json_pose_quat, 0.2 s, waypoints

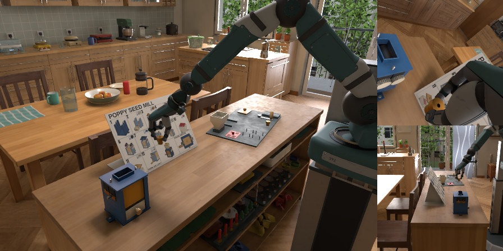R 342 -553 1030, -1 0 -100, 45 -89 0, 9, tips 15 31 125, 15 66 126, 7 45 63. Base. Camera 907 110 1474, -67 -62 -42, -68 73 1
{"arm": {"position": [0.342, -0.553, 1.030], "rotation": [0.000, -0.973, -0.231, 0.007], "gripper": 0.009, "thumb": [0.015, 0.031, 0.125], "index": [0.015, 0.066, 0.126], "middle": [0.007, 0.045, 0.063]}, "base": [0.000, 0.000, 0.000]}

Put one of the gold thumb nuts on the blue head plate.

{"arm": {"position": [0.342, -0.553, 1.031], "rotation": [0.000, -0.973, -0.231, 0.008], "gripper": 0.000, "thumb": [0.016, 0.043, 0.122], "index": [0.016, 0.055, 0.123]}, "base": [0.058, 0.000, -0.003]}
